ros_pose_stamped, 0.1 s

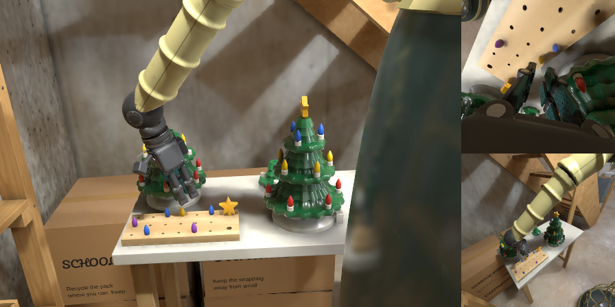R 812 41 79, 3 -31 -95, 100 9 1, 20. Base. Camera -21 276 504, 85 -37 -36, -42 -91 -6
pose: {position: {x: 0.8117, y: 0.0408, z: 0.0792}, orientation: {x: 0.666, y: 0.729, z: -0.104, w: 0.119}}
gripper: {position: 0.0198}
base: {forward: 0.0000, left: 0.0000, turn_left: 0.000}

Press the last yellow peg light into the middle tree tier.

pose: {position: {x: 0.8118, y: 0.0405, z: 0.0771}, orientation: {x: 0.663, y: 0.732, z: -0.105, w: 0.119}}
base: {forward: 0.0001, left: 0.0000, turn_left: 0.000}
